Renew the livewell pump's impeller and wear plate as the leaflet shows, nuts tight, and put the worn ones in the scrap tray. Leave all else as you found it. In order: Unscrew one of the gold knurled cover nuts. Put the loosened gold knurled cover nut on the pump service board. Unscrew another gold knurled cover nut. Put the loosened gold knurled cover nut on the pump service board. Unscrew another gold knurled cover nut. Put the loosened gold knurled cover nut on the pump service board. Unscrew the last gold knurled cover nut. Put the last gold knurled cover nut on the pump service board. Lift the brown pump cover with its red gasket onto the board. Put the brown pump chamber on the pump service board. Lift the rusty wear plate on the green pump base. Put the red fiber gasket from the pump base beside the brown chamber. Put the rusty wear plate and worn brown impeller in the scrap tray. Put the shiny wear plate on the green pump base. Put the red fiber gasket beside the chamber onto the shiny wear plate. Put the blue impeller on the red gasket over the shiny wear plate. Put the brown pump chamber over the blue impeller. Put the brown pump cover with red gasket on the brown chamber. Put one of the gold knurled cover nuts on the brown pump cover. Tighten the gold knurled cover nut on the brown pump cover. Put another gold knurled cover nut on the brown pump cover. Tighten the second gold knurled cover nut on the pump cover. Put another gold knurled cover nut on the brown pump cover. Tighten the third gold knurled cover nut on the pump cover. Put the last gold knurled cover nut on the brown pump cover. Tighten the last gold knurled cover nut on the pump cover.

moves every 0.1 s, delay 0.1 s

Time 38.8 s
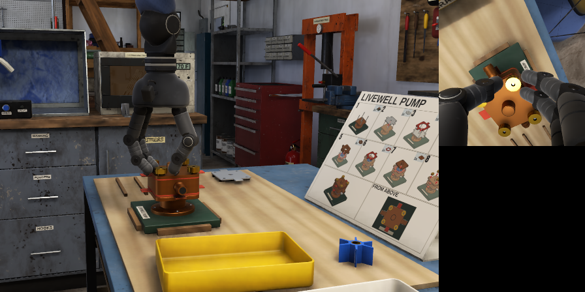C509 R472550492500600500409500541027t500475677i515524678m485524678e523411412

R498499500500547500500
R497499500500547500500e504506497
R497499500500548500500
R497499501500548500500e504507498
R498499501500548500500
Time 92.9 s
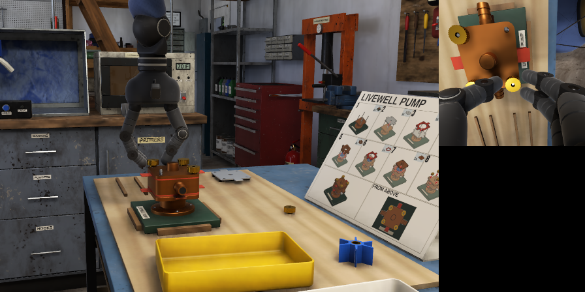C509 R465550512500600500400500502028t500474676i515524678m485525678e521417431

R498499500500548500500
R498499500500548500500e505509498
R498500500500548500500
R498499500500547500500
R498499500500547500500e505509498
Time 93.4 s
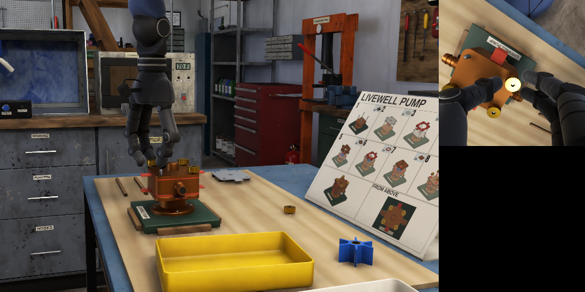C509 R465550511500600500440500580028t500474676i515524678m485525678e524422430

R498499500500548500500
R498499501500548499500e504508500
R498499501500547499500
R497499501500545500500e504509499
R498500500500529500500
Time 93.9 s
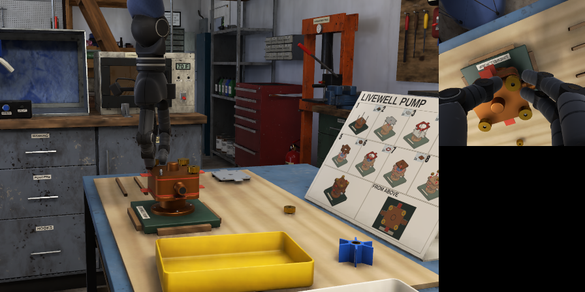C509 R464550512500600500525500597028t500474676i515524678m485525678e526426431

R498499500500511500500
hold
hold
Rt500503500i500496500m500497500
Rt500504500i500495500m500496500
Rt500504500i500495500m500496500
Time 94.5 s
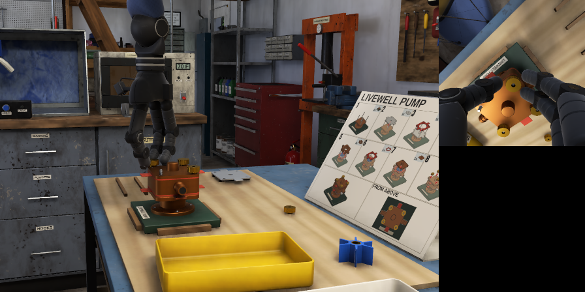C509 R464550511500600500542500591025t500475676i515523678m485523678e526427431

Rt500504500i500495500m500496500
Rt500504500i500495500m500496500
Rt500504500m500496500
Rt500501500i500499500m500499500
R499499501500497500500t500503499i500497499m500498499
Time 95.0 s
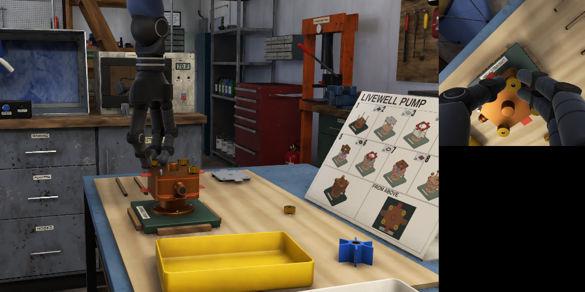C509 R464550511500600500542500591016t500480677i515517679m485519678e526426431

R499500500500480500500t500506497i500495498m500495498
R500500500500462500500t500507497e499495498
R500499500500454500500t500508497i500495498m500494498
R500499501500453499500e498493498
R500499501500452500500
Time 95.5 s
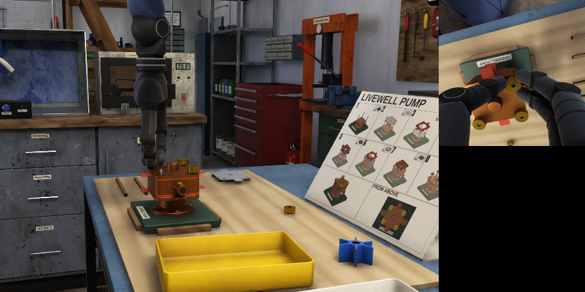C509 R464550511500600500478500598013t500480676i515515677m485518677e525424431

R500498501500452500500e496492499
R500499501500452500500
R499499502500452499500e496492500
R500498502500452499500
R499498502500452500500e495492501
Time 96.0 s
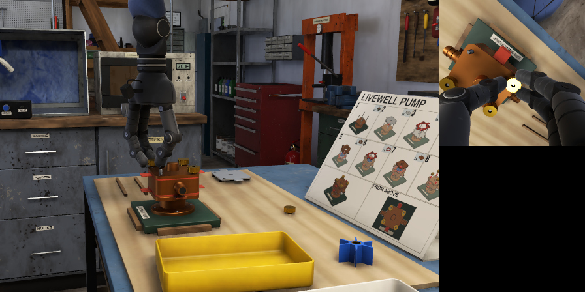C509 R465550511500600500409500543013t500481676i515515677m485518677e522419431

R499499502500452500500
R499499502500452500500
R498499502500452500500e495492501
R498499502500453499500
R498498502500453499500
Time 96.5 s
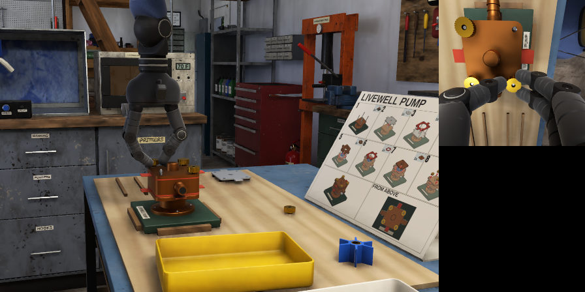C509 R465550512500600500411500455013t500481676i515515677m485517677e519414431

R498499502499452500500e495492502
R497499502499452500500
R497498502500452500500
R497499501500452500500e496492500
R498499500500453500500
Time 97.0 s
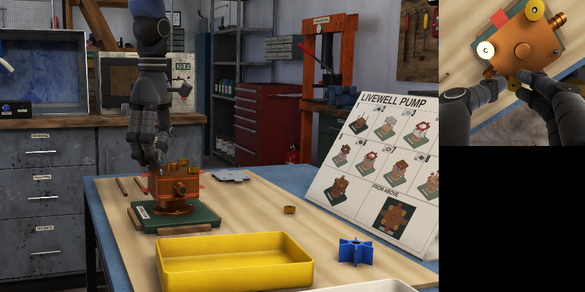C509 R465550513500600500481500402012t500482676i515516678m485517677e516409433

R498499501500453500500e494491501
R498499501500452500500
R498498500500452500500
R498499500500452500500e494491500
R498499500500452500500
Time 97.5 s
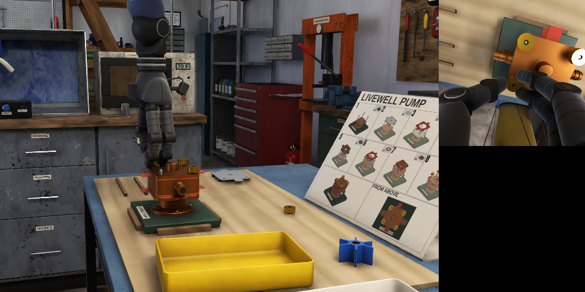C509 R464550513500600500565500424012t500482676i515516678m485517677e512403434

R498498500500452500500
R498499500500452500500e494491501
R498499500500452500500
R499498500500452499500
R499499500500452500500e493491501
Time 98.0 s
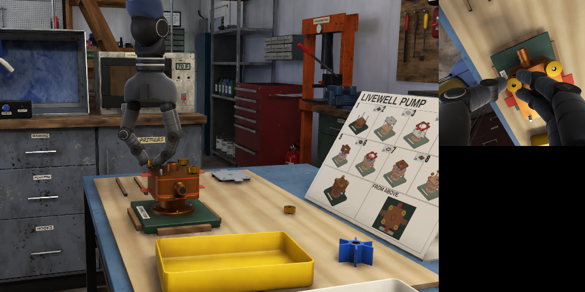C509 R464550512500600500600500505012t500482676i515515678m485517677e508398435

R499499500500452500500
R499498500500454500500
R499499500500469500500
R499499501500487500500
hold
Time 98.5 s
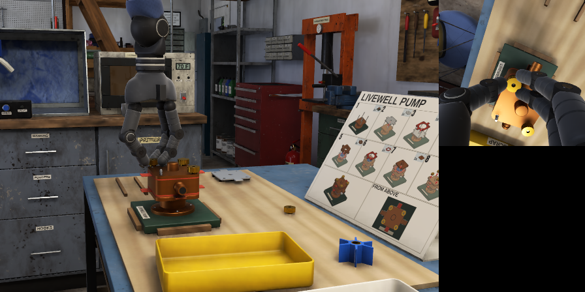C509 R464550511500600500576500564012t500481676i515515678m485517677e505395436

hold
Rt500506498i500496499m500497499
R499499501500504499500t500502499i500498499m500499499
R499499502500521499500t500499500i500501500m500501500e502503500
R498499502500539500500t500498500i500502500m500502500
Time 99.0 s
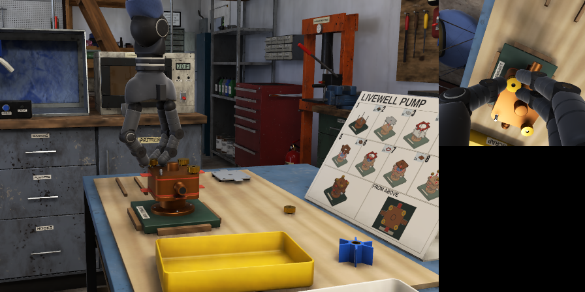C509 R464550512500600500584500554014t500480676i515515677m485517677e505395436

R498499502500547500500t500498500i500504500m500503500e510511497
R499499501500548500500t500497500i500505500m500504500
R499499501500548500500t500496500i500507500m500504500e510510497
R499499501501548500500
R499499501500548500500e509511497
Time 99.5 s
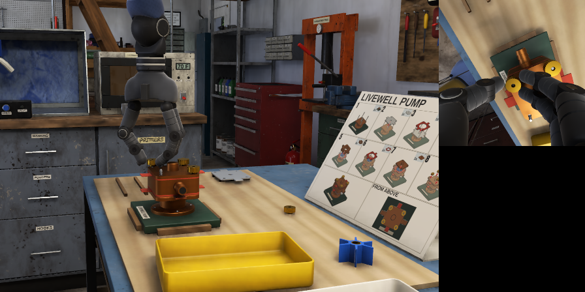C509 R464550512500600500595500468025t500475676i515522678m485523678e510400435

R499500501500548500500
R499499501500547499500t500499500
R499499500500548500500e508510498
R500499500500548500500
R500499501500547500500
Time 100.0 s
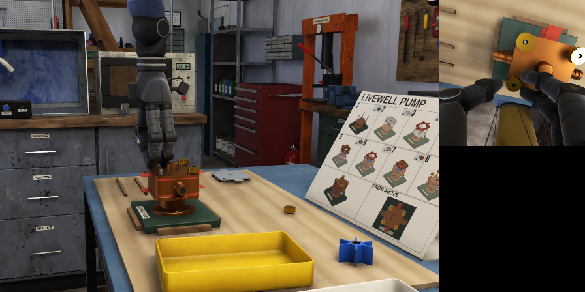C509 R465550512500600500533500406027t500474676i515523677m485524678e514405434

R499500501500548500500e507511497
R500500500500548499500
R499498500500548499500
R499498500500548500500e508511496
R499500499500548500500
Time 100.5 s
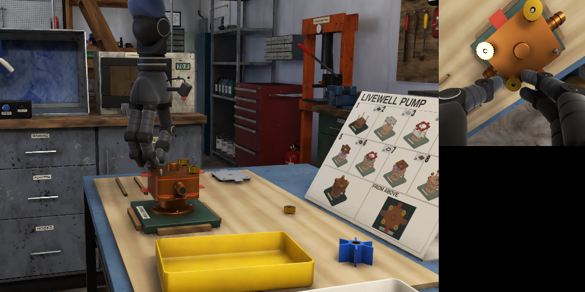C509 R465550512500600500446500416027t500474676i515523677m485524678e518411432

R499500500500547500500e507510497
R499499500500547500500
R499499499500547500500e507510497
R498499499500548500500
R498499499500548500500e506510498
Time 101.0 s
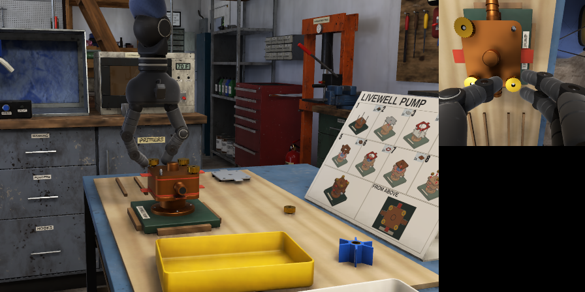C509 R465550512500600500400500491027t500474676i515523677m485524678e521416431

R498500500500548500500
R498499500500548500500e505510498
R498499500500548500500
R498499500500547500500
R498499499500547500500e504509499
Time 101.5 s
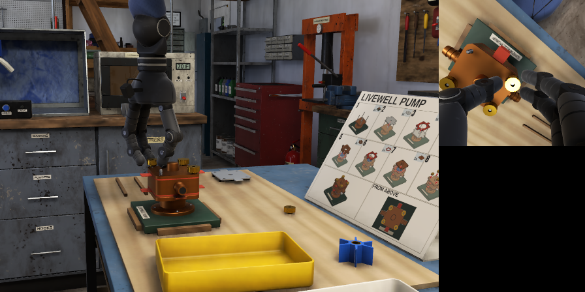C509 R465550511500600500431500573027t500474676i515523677m485524678e524421430

R497499500500548500500
R497499501500548500500e504509500
R498500501500548500500
R498499500500548499500e504509499
R498499500500547500500
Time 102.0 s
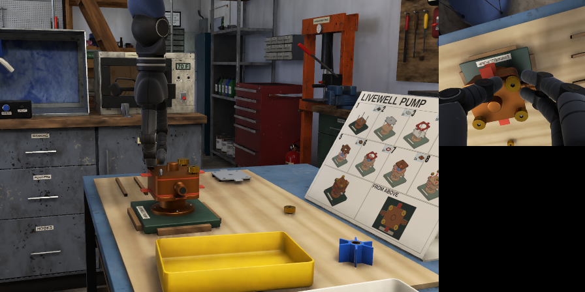C509 R464550511500600500515500599027t500474676i515523677m485524678e525425431

R498499501500531500500
R498499501500512500500
hold
R498499500
hold
hold
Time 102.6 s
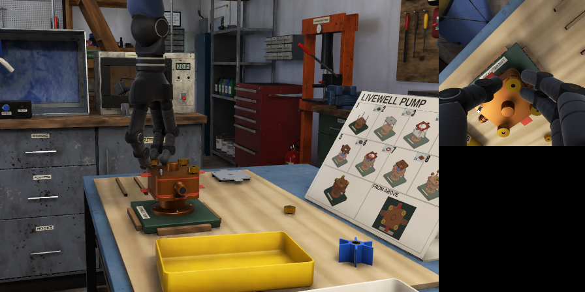C509 R464550511500600500542500591027t500474676i515523677m485524678e526427430

Rt500504500i500496500m500496500
hold
Rt500504500m500496500
Rt500504500i500496500m500496500
Rt500504500m500496500
Rt500501500i500496500m500496500
Ri500501500m500499499
R499499501500497500500t500504499i500499500m500497499
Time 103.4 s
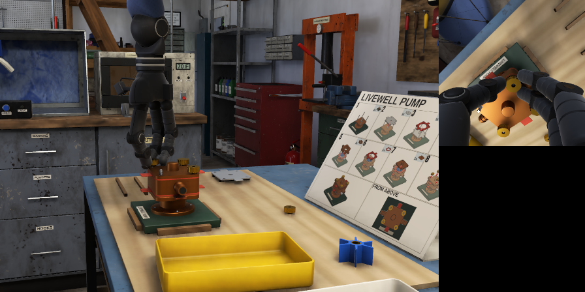C509 R464550511500600500542500591016t500479677i515517678m485519678e526427430

R499499500500480500500t500507497i500497498m500496498e498495499
R499499500500462500500t500508497m500495498
R500499500500454499500i500496499m500495499
R500499501500452499500e497493499
R500499501499452500500
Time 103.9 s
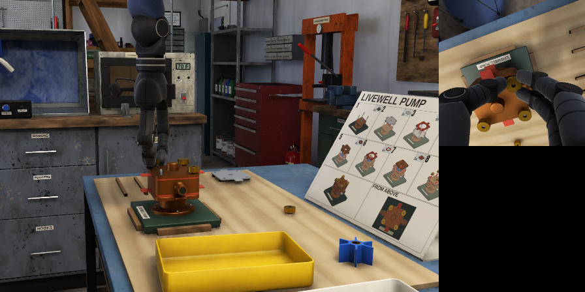C509 R465550511500600500487500599012t500481676i515516677m485517677e525424431

R499499501499452500500e497492499
R500499501500452500500t500507498
R499499501500452500500e497492499
R499499501500452500500
R499499502500452499500
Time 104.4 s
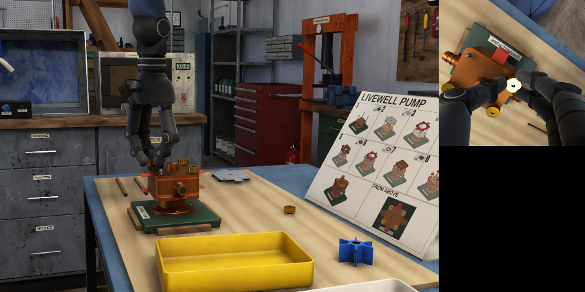C509 R465550511500600500414500550012t500481676i515515677m485517678e523419431

R499499502500453500500e495492501
R498499502499452500500
R498499502500452499500
R498499502500452500500e496493500
R498499501500452500500
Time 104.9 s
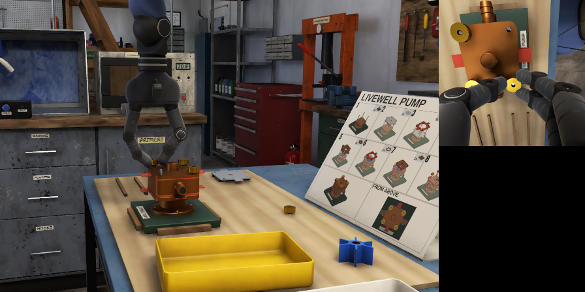C509 R465550512500600500407500463012t500481676i515515677m485516678e520414432

R498499501500452500500e495492501
R498499501500452500500
R497499501500452499500e494492502
R497499501500453499500
R497499501500453500500e494492502
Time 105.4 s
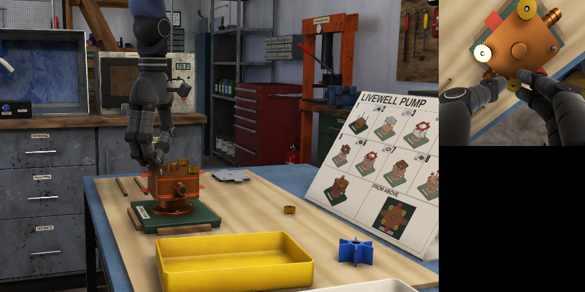C509 R465550512500600500472500404012t500482676i515515677m485517678e516409433

R498499501499452500500
R497499500500452500500
R498499500500452500500e495492500
R498499500500452500500
R498499500500452500500
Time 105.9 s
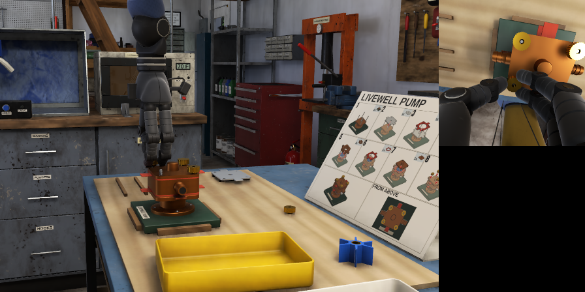C509 R464550513500600500558500419012t500482676i515516677m485517678e512403434

R498499499500452500500m500495498e493492501
R498499499500452500500
R498499500500453499500
R499499500500453500500e492491502
R499499499500452500500
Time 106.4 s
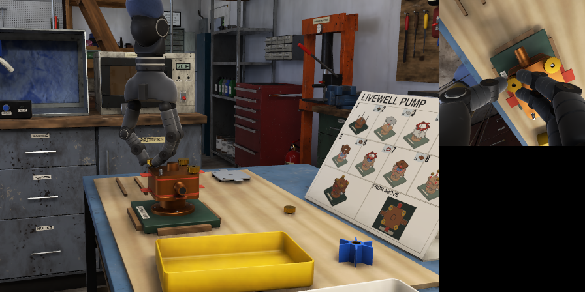C509 R464550512500600500600500496012t500482676i515516677m485517678e508398435

R499499500500452500500
R499499500499454500500e493492502
R499499500500469500500
R499499501500487499500
hold
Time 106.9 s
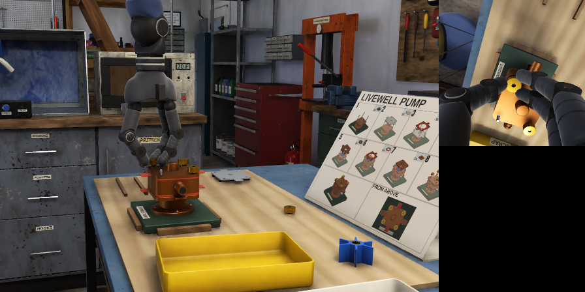C509 R464550511500600500577500564012t500482676i515516677m485517678e504394436

R499499501500500500500
hold
Rt500505498m500496499
Rt500502499i500499499m500498499
R499499501500502500500t500499500i500501500m500501500
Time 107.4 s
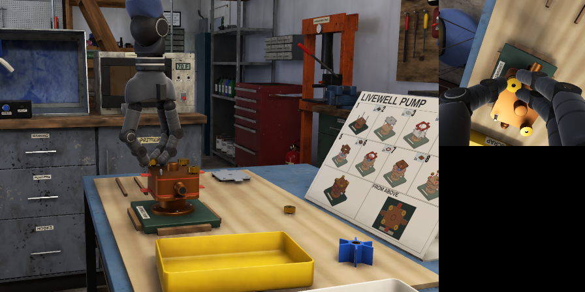C509 R464550511500600500576500564012t500481676i515516677m485517678e504394436

R499499501500516500500t500498500i500502500m500502500
R499499502500535500500t500497500i500504500m500504500
R499499502500546500500t500497500i500505500m500504500e509510499
R498500501500548500500t500496500i500506501m500505500
R498499501500548500500
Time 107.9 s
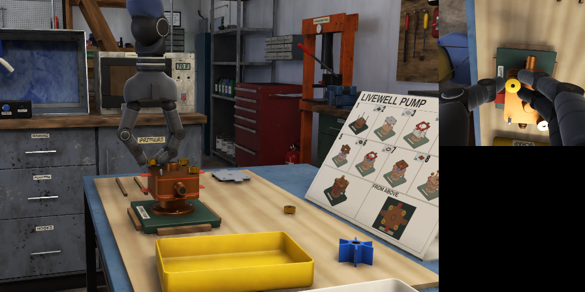C509 R464550512500600500599500516021t500477676i515520677m485521678e508398435

R499499501500547500500i500503501e508511497
R500499500500547500500
R499499501500548500500e508510498
R499499501500548499500i500501500
R499500501500547499500
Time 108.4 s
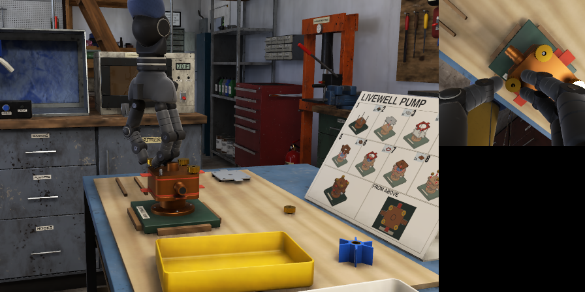C509 R465550512500600500574500432027t500474677i515523678m485524678e512403434

R499500500500548500500e508512497
R500499500500548500500
R499499500500548500500e508511496
R499499500500548500500
R499499501500548500500e507510497
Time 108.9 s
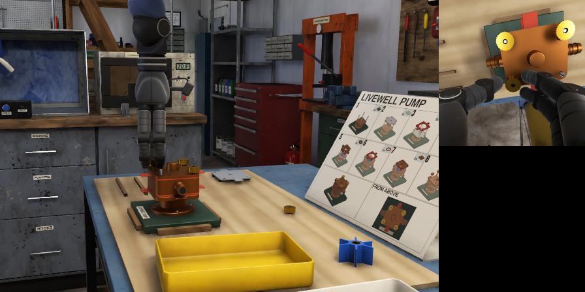C509 R465550512500600500492500400027t500474677i515524678m485524678e516409432

R500499500500548499500
R500499500500547499500
R499500500500548500500e508511497
R499499499500548500500
R498499499500548500500
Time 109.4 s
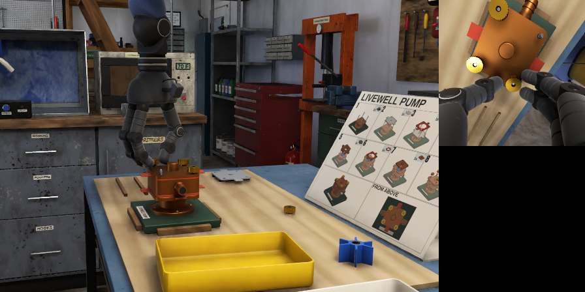C509 R465550512500600500416500445027t500474677i515524678m485524678e520414431

R498500499500547500500e506510497
R498499500500548500500
R498499500500548500500
R498499499500548500500e506510498
R498499500500547500500
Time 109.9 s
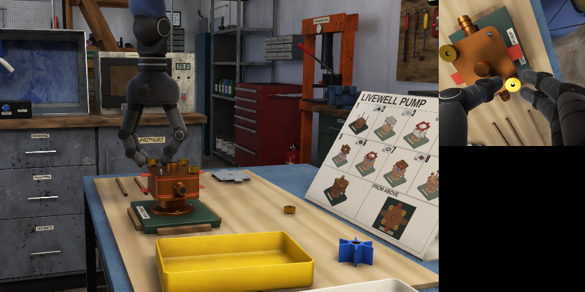C509 R465550512500600500405500532027t500474677i515524678m485524678e523419430

R498499500500548499500e504508499
R498500500500548500500
R497499500500548500500e505510498
R498499500500548500500
R498499500500547500500e505509498
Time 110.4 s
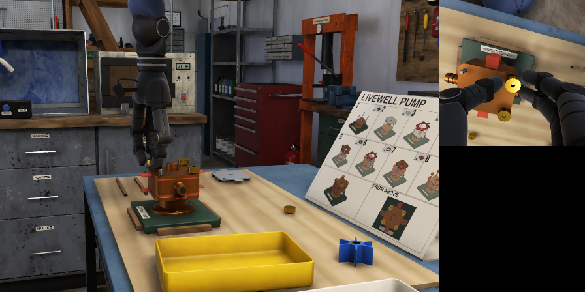C509 R465550511500600500467500594027t500474676i515524678m485524678e525424430

R498499501500547500500
R497499501500548500500e504509500
R498500501500535500500
R499499501500515499500
hold
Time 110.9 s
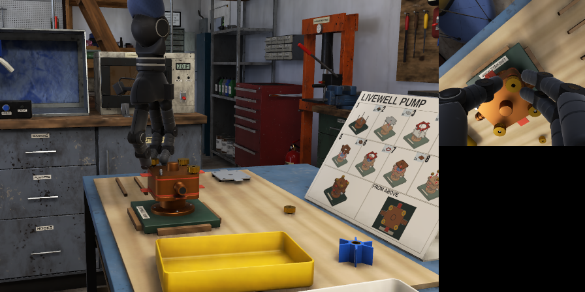C509 R464550511500600500541500591027t500475676i515524678m485524678e526427431

R498499500500500500500
Rt500501500
Rt500505500i500496500m500496500
hold
Rt500505500i500495500m500496500
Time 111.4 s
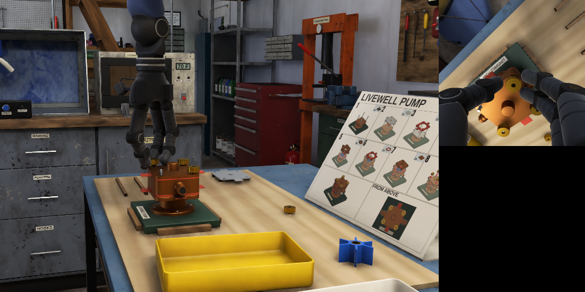C509 R464550511500600500542500591023t500477676i515522678m485522678e526427431

Rt500505500i500495500m500496500
Rt500499500i500495500m500496500
Rt500499500m500496500
Rt500504498i500499499m500499499
Rt500508498i500498499m500499499
R498499500500487500500t500507498m500499499
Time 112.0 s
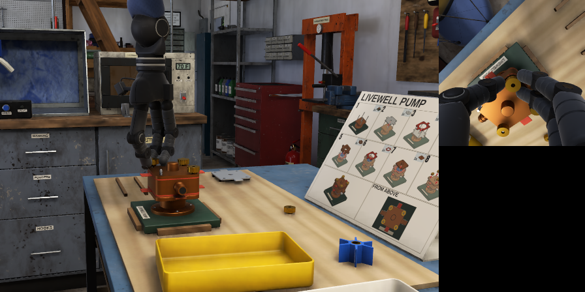C509 R464550511500600500542500591016t500479677i515517678m485518678e526427431

R499498500500468500500m500498499e498495498
R499498500500456500500m500497499
R499499501500452500500i500498499
R500499501500452500500i500498499e497493499
R500499501500452499500
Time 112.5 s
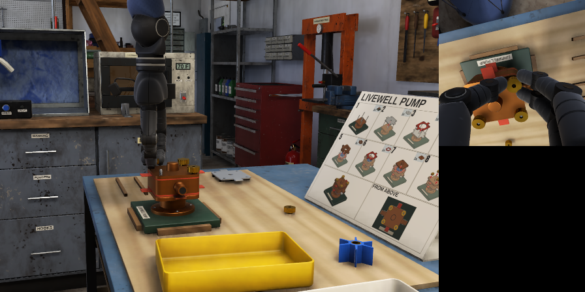C509 R465550511500600500476500597013t500482676i515516677m485518677e525423430

R499499501500452499500e496492500
R499499501500452500500
R499499502500452500500e497493499
R499499502499453500500
R498499502499452500500e496492501
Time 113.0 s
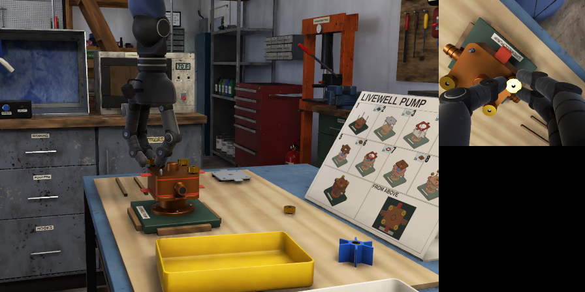C509 R465550511500600500409500541013t500481676i515516677m485518677e522418431

R498499502500452500500
R498499501500453500500e496492500
R498499501500453500500
R497499502500452500500
R497499501500452500500e495492501
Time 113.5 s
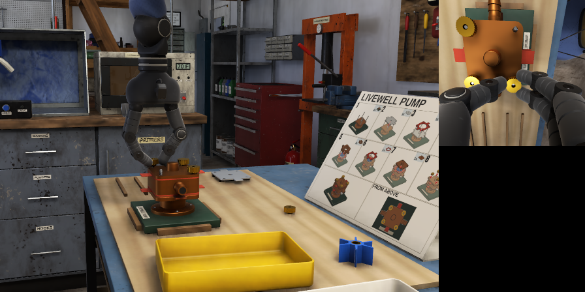C509 R465550512500600500412500453013t500481676i515516677m485517677e520414432

R497499501500452500500
R497499501500452500500
R497499501500452500500e494492502
R497499500500452499500
R497499500500453499500
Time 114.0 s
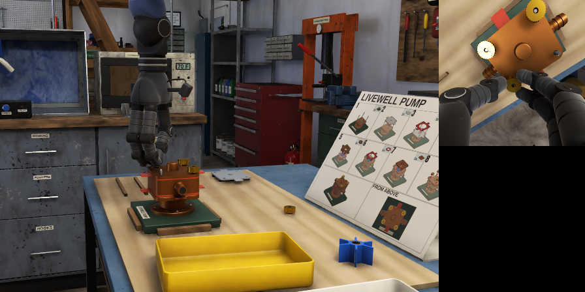C509 R465550512500600500483500401013t500481676i515516677m485517677e516408433

R497499500500453500500e495492501
R498499500499452500500
R498499500499452500500
R498499500500452500500e494492500
R498498499500452500500
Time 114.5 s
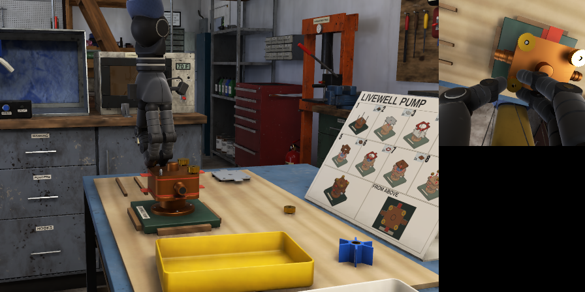C509 R464550512500600500567500425013t500482676i515517677m485518677e512403434

R498498499500452500500
R498498500500453500500e494491500
R498497500500452500500
R498496500500452500500
R499496499500452500500e491490500
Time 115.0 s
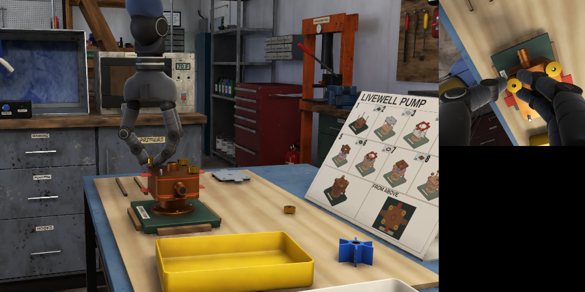C509 R464549512500600500600500507013t500482676i515517677m485518677e508398435

R499496499500452500500
R499494500500461499500
R499493500500480499500
R499492501
R499490501
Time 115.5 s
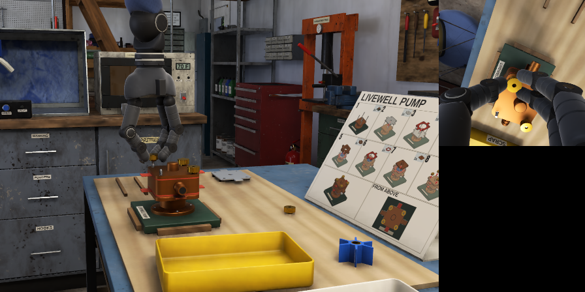C509 R464547512500600500576499565013t500482676i515517677m485518677e504392434

R499491500
R498495500
hold
hold
hold
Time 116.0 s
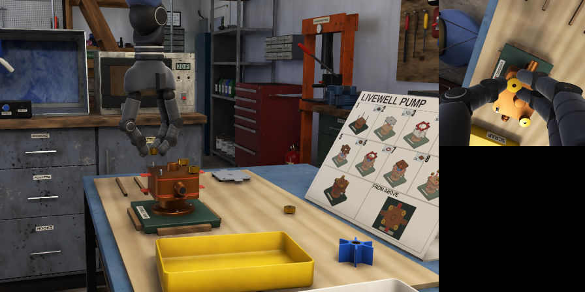C509 R464545512500600500576499564013t500482676i515517677m485518677e503391433

R499495500
R501490500500503500500
R509487500500520500500e503499488
R520488500500538500500e509503483
R532492499500547501500e515510480
